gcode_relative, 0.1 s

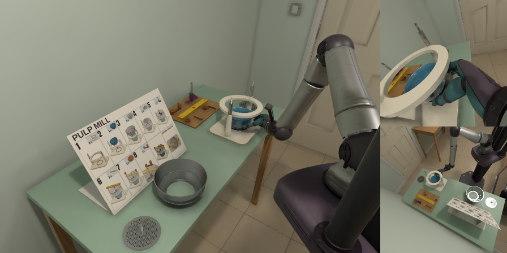R 649 -36 56, 70 50 -50, 58 -81 0, 89, tips 15 -4 125, 21 99 126, 4 100 125, -12 100 122, -28 99 105. Base. Camera -265 530 719, 80 -23 -56, -27 -96 1

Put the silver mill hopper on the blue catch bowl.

G91 G1 X0.0 Y0.0 Z0.0 A0.0 B0.0 C0.0 S91.6
